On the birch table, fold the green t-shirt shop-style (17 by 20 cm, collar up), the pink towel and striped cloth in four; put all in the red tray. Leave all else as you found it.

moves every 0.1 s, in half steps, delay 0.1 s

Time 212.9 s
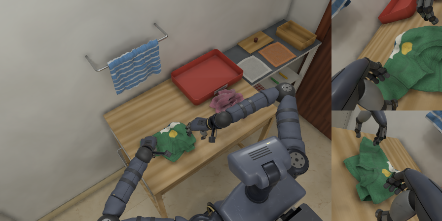C555 R514799421493600502407493536049t515515624i521578625m504579625r487579621l472581609e613746446 L462803406501599510498510401049t515485624i521421626m504421625r487420622l472419610e431750303

R493536494 L504538507
R494532498 L503534505e501508513
R496526499 L503528503
R499514498 L501514502
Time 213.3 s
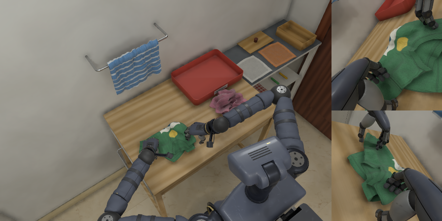C555 R513805420493600502407493536049t515515624i521578625m504579625r487579621l472581609e611750446 L463810408501599510499510401049t515485624i521421626m504421625r487420622l472419610e431752306

L500506500
hold
hold
R499500502
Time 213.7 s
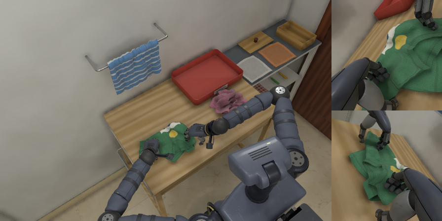C555 R513806420493600502407493536049t515515624i521578625m504579625r487579621l472581609e611751446 L463811408501599510499510401049t515486624i521421626m504421625r487420622l472419610e431753306

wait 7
R500504500t500503500i500499500m500499500r500494500l501494500 L500502500t500497500i500502500m500501500r500506500l500506500
R500508500t501510499i499495499m500497499 Lt500490499i500505499m500503499
R500510500t500504500i499498500m500498500l500495500 Lt502476495i500512498m500507498
R500508500t501518497i499490499m501494499r500497500l500497500 Lt503462488i500520495m501511497r500503500l500503500
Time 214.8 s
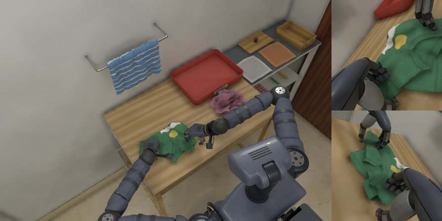C555 R513807420493600502407493536041t515520624i521576625m504577625r487574621l473576609e611751447 L463811408501599510499510401041t515480624i521424625m504423625r487425622l472424610e431753306

R500506500t499498501i500499501m500498501r500502500l500502500 Lt503469489i500518496m501511498r500504500l500504500
Rm500499500l500502500 Lt501487496i500510498r500507500l500507500
Lt499505504i500502501m500504501r500508500l500508500
Rt500499500i501500500m500499500r500497500l500497500 L500500500t499508505i500501501r500507500
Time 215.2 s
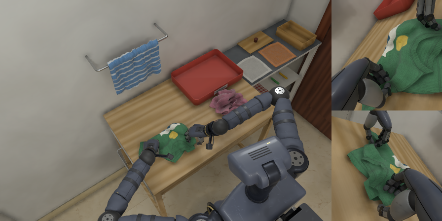C555 R513808420493600502407493536039t515520625i521574626m504574625r487575621l473577609e611752447 L463812408501599510499510401001t517453617i521438623m505435623r487433622l472431610e431753306

Rt501506499i500497499m500498500r500493500l500493500 Lt499511505i500499501m499499502r500502500l500501500
Rt500502500i500498500r500498500l500498500 Lt499516504i500493501m499495501r500496500l500495500
Rt501506499i500497499r500496500l500496500 Lt499518504i500490502m500493502r500492500l501492500
Rt500498500i500500501m500499500r500502500l500502500 Lt499515503m500494501
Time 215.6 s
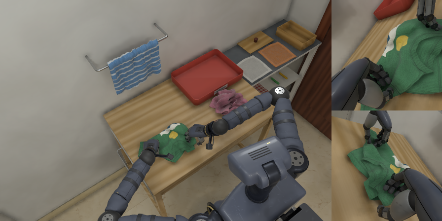C555 R513808420493600502407493536034t515523624i521572625m504573625r487571621l472573609e611752447 L463812408501599510499510401018t516467623i521435624m504433625r487433622l472430610e431753306

Ri500501500 Li500495501
Lt500508501
Lt500507500
Lt500507500
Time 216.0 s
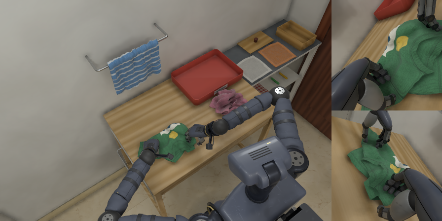C555 R513808420493600502407493536035t515522624i521572625m504572625r487572621l472574609e611752447 L463811408501599510499510401033t515477624i521428626m504428625r487428622l473426610e431753306

hold
Rt500503500i500497500m500497500r500497500l500497500 Lt500500501i500503500m500503500r500503500l500503500
Rt501509498i500496499m500497499r500495500l500495500 Lt501486498i500508499m500504499r500506500l500506500
Rt500502500i500498500m500497500r500498500l500498500 Lt503471491i499515496m500508497
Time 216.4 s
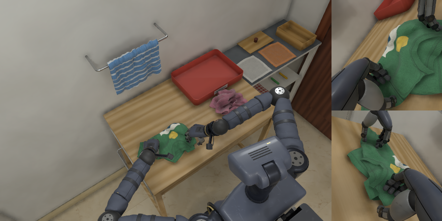C555 R513808420493600502407493536027t516527623i521569625m504569625r487569621l472571609e611752447 L463811408501599510499510401024t515472624i521433625m504431625r487432622l473430610e431753306

Rt501510498i500495499m500497499r500496500l500496500 Lt504462484i499520493m500511496r500506500l500506500
Rt502521493i500488497m500494498 Lt502478491i500512496m500508498r500505500l500505500
Rt500502500i500499500m500499500 Lt500497500i500505499m500503500r500505500l500505500
Rt500507499i500496500m500497500r500496500l500497500 Lt500503502i500503500m500500501r500504500l500504500
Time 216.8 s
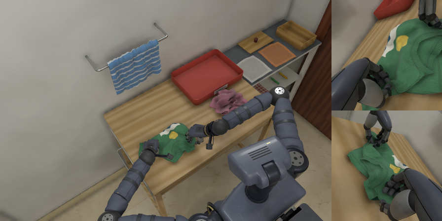C555 R513808420493600502407493536008t517540620i521561623m504565624r487566621l472568609e611752447 L463812408501599510499510401000t517454618i521440623m504439623r487437622l473435610e431753306

Rt499491504i500504502m500502502l500497500 Lt499506503i500503500m500500501r500503500l500504500
Rt500507498i500495499m500497499l500497500 Lt499507503i500501500m500500501r500503500
Rt501516494i500490497m500494498r500497500l500497500 Lt499507503i500500501m500500501
Rt499495502i500500501m500497500r501500500l500501500 Lt499503502r500502500l500502500
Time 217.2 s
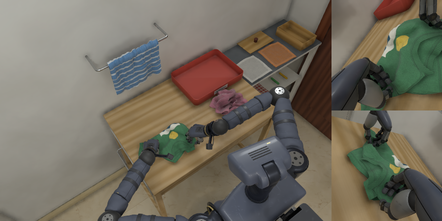C555 R513808420493600502407493536004t516542620i521559623m504563624r487562622l472564609e611752447 L463812408501599510499510401006t516461622i521441624m504439624r487441622l473439610e431753306

Rt500498502i500501501m500500501r500498500l500498500 Lt500500501i500501501
Rt501509496i499494498m500497499r500497500l500497500 Lt500495499i500503499m500502500r500502500
Rt500495502i500500501m500499501r500498500l500498500 Lt502485494i500509497m500506499l500502500
Rt500503499i500498500m500499500r500497500l500497500 Lt502480491i499512496m501507498r500502500
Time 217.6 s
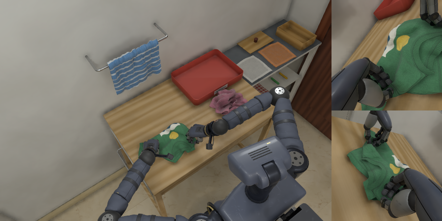C555 R513808420493600502407493536002t516542621i521558624m504560624r487560622l472562609e611752447 L463812408501599510499510401000t516458621i521443624m504442624r487443622l472442610e431753306

Rt502514494i500491497m500496499 Lt502485494i499510497
Rt499496502i500499501m500498501r500498500 Lt502483492i499512495m500505498r500502500l500502500
Ri500501502m500497501 Lt504472485i499519492m500508497
Rt500496502i500499500m500501501r500497500l500497500 Lt504473485r500502500l500502500
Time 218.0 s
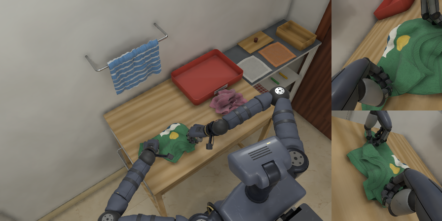C555 R513808420493600502407493536002t515541623i521557625m504558625r487558622l472560609e611752447 L463812408501599510499510401000t515456621i519443624m504444623r487445622l472443610e431753306

Rt502518493i500489496m500495498r500496500l500496500 Lt505475487i501518493
Rt505532484i499483492m501491496r500496500l500496500 Lt506472484i504521491m501508497r500502500l500502500
Rt505533480i499481491m501490495 Lt507469481i503523490m501509496
Rt506529481i498480490m501492496r500498500l501498500 Lt506468481m500510496r500502500
